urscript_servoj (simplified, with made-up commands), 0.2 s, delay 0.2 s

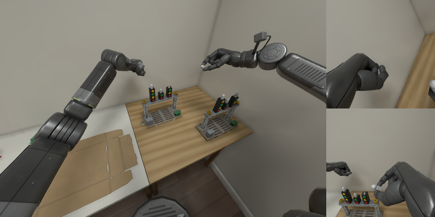R joints 110 72 -95 91 130 -35 13, 573 -296 372, 20 76 -62, 96 -1 29, 3, tips 15 34 124, 16 59 125, 7 45 63, -10 43 56, -22 42 51. L joints 79 6 -44 56 43 -58 7, 730 3 268, 30 -16 -94, -83 44 -34, 0, tips 35 -65 102, 20 -42 64, 5 -41 64, -10 -37 59, -22 -37 55. Torso joints 255. Base. Head -10 40. Camera 114 -17 588, 70 -13 -70, -17 -98 1
right: servoj([1.9148, 1.2573, -1.6622, 1.5851, 2.2761, -0.6038, 0.2209])
right: rq_move(248)
right: set_thumb([0.015, 0.034, 0.124])
right: set_index([0.016, 0.059, 0.125])
right: set_middle([0.007, 0.045, 0.063])
right: set_ring([-0.010, 0.043, 0.056])
right: set_little([-0.022, 0.042, 0.051])
left: servoj([1.3802, 0.1023, -0.7638, 0.9857, 0.7438, -1.0178, 0.1296])
left: rq_move(255)
left: set_thumb([0.035, -0.065, 0.102])
left: set_index([0.020, -0.042, 0.064])
left: set_middle([0.005, -0.041, 0.064])
left: set_ring([-0.010, -0.037, 0.059])
left: set_little([-0.022, -0.037, 0.055])
set_torso([0.255])
set_base([0.000, 0.000, 0.0000])
set_head([-0.1763, 0.6967])

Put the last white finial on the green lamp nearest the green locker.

right: servoj([1.9749, 1.2065, -1.8830, 1.7120, 2.1450, -0.1963, 0.5900])
right: rq_move(255)
right: set_thumb([0.017, 0.049, 0.119])
right: set_index([0.018, 0.044, 0.120])
right: set_little([-0.021, 0.042, 0.051])
left: servoj([1.3830, 0.1057, -0.7738, 0.9863, 0.7504, -1.0140, 0.1345])
left: set_thumb([0.034, -0.065, 0.102])
left: set_middle([0.006, -0.040, 0.064])
set_base([0.000, 0.000, -0.0002])
set_head([-0.1790, 0.6967])
